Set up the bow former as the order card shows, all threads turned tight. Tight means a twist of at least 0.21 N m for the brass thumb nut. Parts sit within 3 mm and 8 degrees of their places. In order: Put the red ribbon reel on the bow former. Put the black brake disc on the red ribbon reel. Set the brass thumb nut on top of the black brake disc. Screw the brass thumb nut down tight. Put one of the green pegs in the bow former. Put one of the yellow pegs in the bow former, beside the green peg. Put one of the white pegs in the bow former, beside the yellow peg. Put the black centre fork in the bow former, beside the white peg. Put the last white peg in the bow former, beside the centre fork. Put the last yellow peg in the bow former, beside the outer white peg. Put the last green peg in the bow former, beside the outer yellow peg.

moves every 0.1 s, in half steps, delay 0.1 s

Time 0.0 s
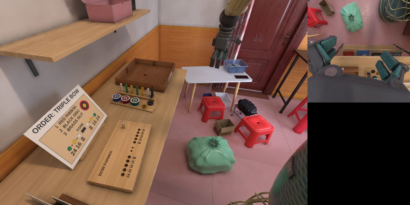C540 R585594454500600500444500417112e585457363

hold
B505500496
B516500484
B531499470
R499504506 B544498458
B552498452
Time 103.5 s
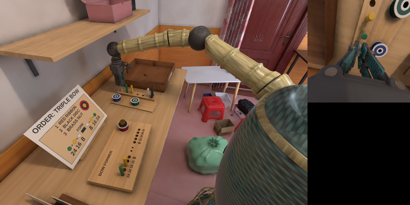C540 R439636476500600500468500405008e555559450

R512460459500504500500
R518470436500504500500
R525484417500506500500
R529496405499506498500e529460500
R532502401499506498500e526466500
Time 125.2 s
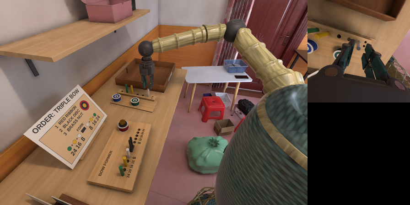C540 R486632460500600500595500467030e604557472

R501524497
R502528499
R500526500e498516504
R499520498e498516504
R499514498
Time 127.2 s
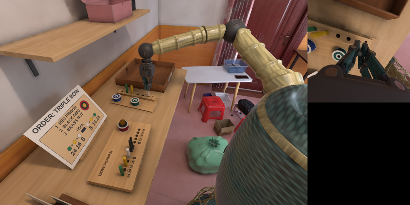C540 R486633458500600500595500468008e604557472

R489480424500498500500e479482490
R486488404500496500500e470482486
R485494395500496500500e461484484
R486498393499496498500e456486483
R486500393499496498500e452486481
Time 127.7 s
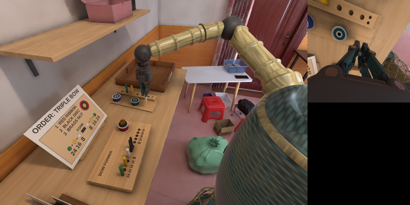C540 R482629435500600501596500470008e597553469

R486504393498496501500e451488479
R485502391498496501500e446486475
R484502394500496500500e442488473
R481502393500496500500e439486468
R480502394498496501500e437486465
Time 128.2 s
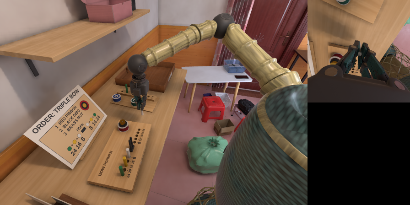C540 R478630405500600501597500474008e583549462

R481498393497496499500e436488463
R483498392e436488460
R484500394500496500500e437488457
R487500406e444490460
R489500419498498501500e453492464
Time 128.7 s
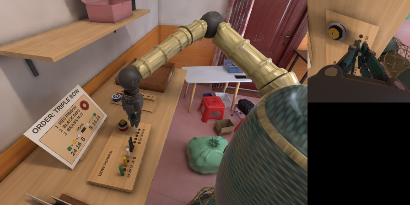C540 R473630376500600501597500478008e565545451

R492502443498498501500e467498474
R494506466
R497508485
R498510497
R500508500
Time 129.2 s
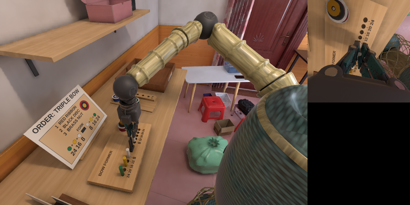C540 R471632365500600500598500479008e556544445

hold
R500502500
R500502500
hold
hold
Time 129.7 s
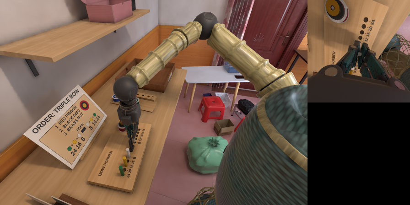C540 R471633365500600500598500479008e556544445

hold
R500502500
R500506500
R500508500
R500510500
R500510500
R500510500
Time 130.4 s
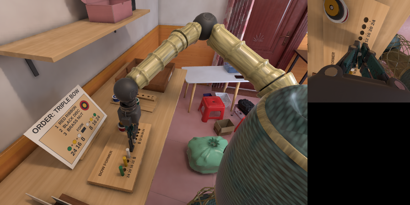C540 R471635365500600500598500479008e555545445

R500510500
R502510499
R502510499e498510504
R500510500
R500510500
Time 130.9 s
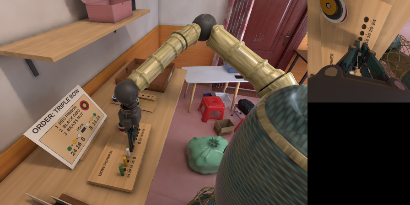C540 R471638365500600500598500479008e555547445

R499510498
R499510498
R500510500
R500508500
hold
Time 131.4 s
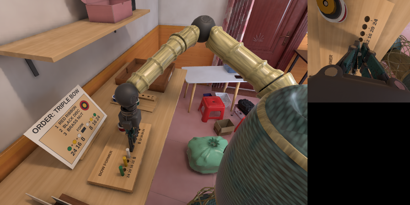C540 R471640365500600500598500479008e554548445

hold
R500500500
hold
hold
hold
R500500500500500500511
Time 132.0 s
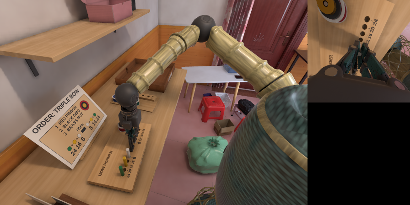C540 R471640365500600500598500479008e554547445

hold
hold
R499500498
hold
hold
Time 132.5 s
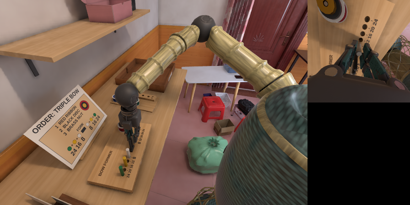C540 R471640365500600500598500479019e554547445

hold
R501484502
R501466502
R501452509e517482504
R500450522500502500500e523486509
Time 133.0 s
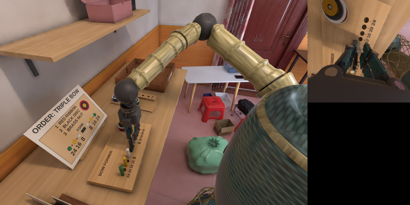C540 R471635366500600500598500479019e555545445

R494456549e534490519
R491468575500502500511e539500527
R491482594500504500500e545504533
R489496602e543512534
R487504606500504500500e542520535
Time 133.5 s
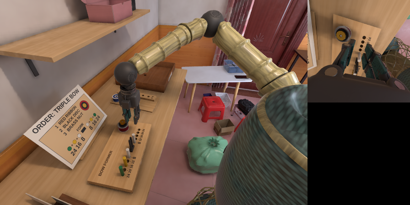C540 R469626387500600500597500476030e567544452

R489508605e534522531
R486508604502504499500e531520525
R483510603e526520522
R482510602500504500500e522520519
R481506603e518520517
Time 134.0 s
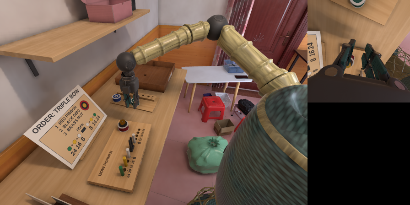C540 R466628413500600499596500473030e574550459

R482506605503504501500e514520515
R482504605e511520514
R483502603501504502500e510518512
R485500602e508516509
R485500602502504499500e504518507
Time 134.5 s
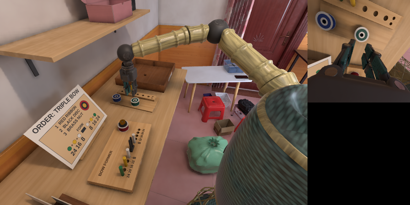C540 R461629444500600499595500470030e579556463

R485498602e500516504
R486500590501502502500e498514504
R489502576501502502500e497512502
R492504555e494512502
R494506532
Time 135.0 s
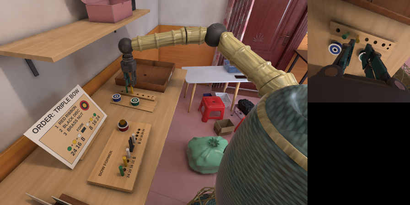C540 R458629466500600499595500468030e578560464

R497508514
R499508503
R499506498
R499504498
hold
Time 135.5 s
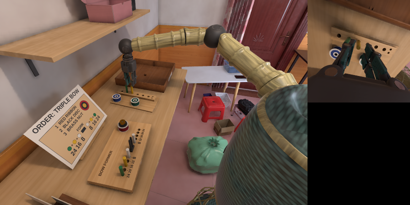C540 R458632469500600500595500468030e577562464

hold
R500500500
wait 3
R500506500500500500496
R500514500
R500524500
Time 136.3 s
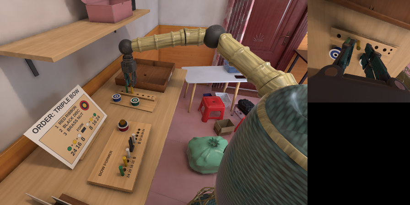C540 R458633469500600500595500468027e577562465

R500528500
R500526500
R500522500e498516504
R500516500
R500508500
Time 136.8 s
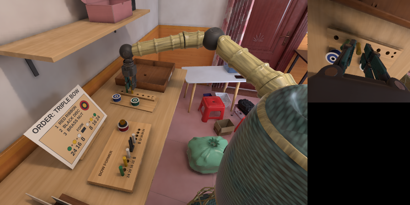C540 R458640470500600500595500468026e577565465

R501502497
R501500497500500500474
hold
hold
hold
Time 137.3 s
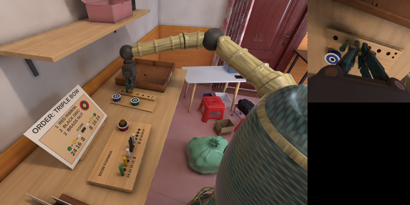C540 R458640470500600500595500468008e577566465

hold
hold
R500482500
R501464497
R502456489502502499500
R505464475502504499500e505482497
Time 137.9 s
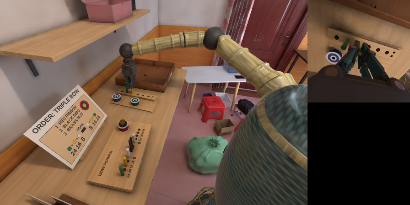C540 R458635469500600500595500468008e577562465

R510472449500506500500e512482500
R513478425500506500500e513476499
R518484405500508500500e509474496
R520492394499508498500e506476494
R521496392499508498500e502476492
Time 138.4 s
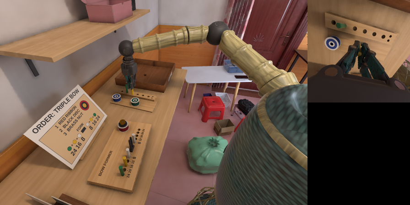C540 R461629453500600501593501462008e580557464

R522500393497510499500e499478491
R522502393497510499500e494480490
R519504393499510498500e487480487
R518506391499508498500e480482484
R517508389499508498500e475482480
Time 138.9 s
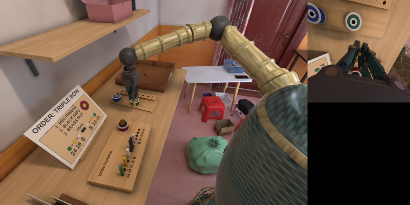C540 R466629424500600501589500454008e578550461

R515506390498510501500e474482478
R516506392498510501500e470482476
R516502392499508498500e466480472
R515498393499508498500e463478469
R512496404500508500500e466480469
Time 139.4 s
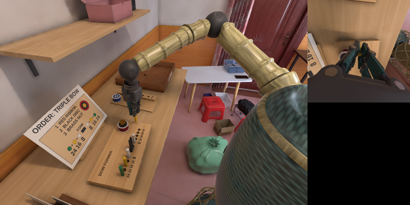C540 R471631395500600501585500447008e570545455

R512498419498506501500
R508502442497504499500
R504504466
R500508486
R500508496
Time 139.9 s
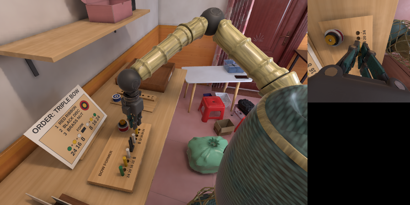C540 R473631375501600500582500443008e563541448

R500506500
R500506500
hold
hold
hold
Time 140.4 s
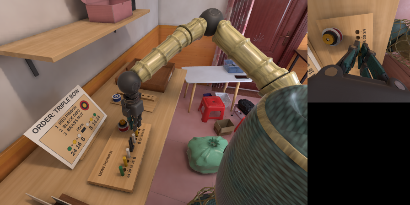C540 R473633375501600500582499443008e562541448

R500502500
R500506500
R500510500
R500510500501500502500e498508504
R500510500
R500510500
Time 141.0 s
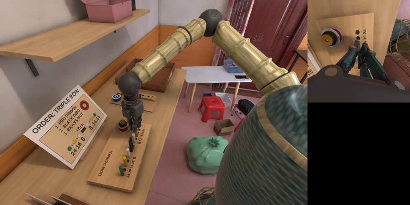C540 R473635375500600500582500443008e562542448

R500510500
R499510498
R501510497
R502510499
R500510500
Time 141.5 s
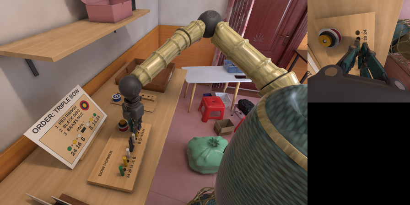C540 R473638375500600500582500443008e561543448

R500510500
R500510500
R500510500
R500508500
hold
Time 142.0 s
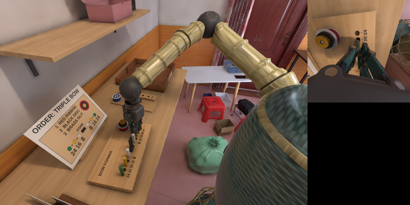C540 R473640375500600500582500443008e561544448

hold
R500500500
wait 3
R500500500500500500511
hold
hold
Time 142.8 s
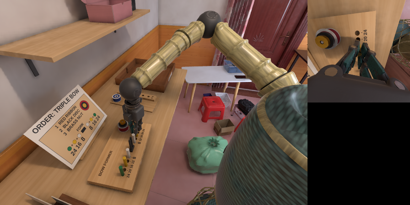C540 R473640375500600500582500443009e561544448

hold
hold
hold
hold
hold
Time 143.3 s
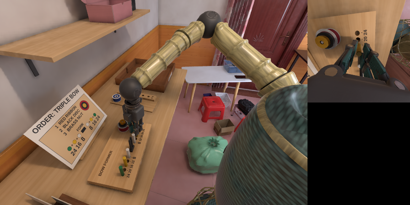C540 R473640375500600500582500443019e561544448

hold
hold
hold
hold
hold
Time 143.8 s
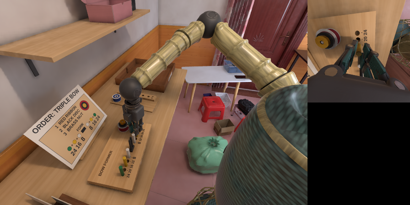C540 R473640375500600500582500443019e561544448

R500486500
R498468501500502500500
R498452508500510500500e516480499
R496444519500518500500e521480503
R489446545499524498500
